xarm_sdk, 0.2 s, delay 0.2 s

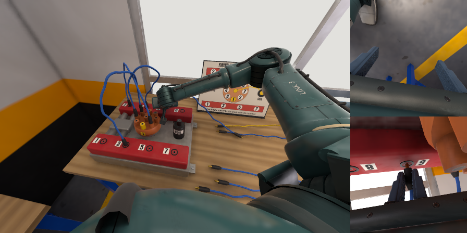R 588 -142 941, 70 -11 -71, 17 98 1, 14. L 53 376 425, -1 -2 -100, 1 100 -2, 110. Base. Head -20 43. Camera 107 -28 1318, 69 -25 -68, -34 -94 0
right.set_servo_cartesian([588.0, -142.1, 941.0, 178.9, 45.1, 169.2])
right.set_gripper_position(111)
left.set_servo_cartesian([53.4, 375.9, 424.8, -179.1, -0.4, 179.5])
left.set_gripper_position(850)
base.move(0.0, 0.0, 0.0)
head.move(-20.0, 43.0)

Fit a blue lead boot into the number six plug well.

right.set_servo_cartesian([586.5, -142.7, 919.2, 178.9, 44.8, 169.3])
right.set_gripper_position(4)
left.set_servo_cartesian([53.5, 375.8, 424.8, -179.1, -0.4, 179.5])
base.move(-0.2, 0.0, 0.0)
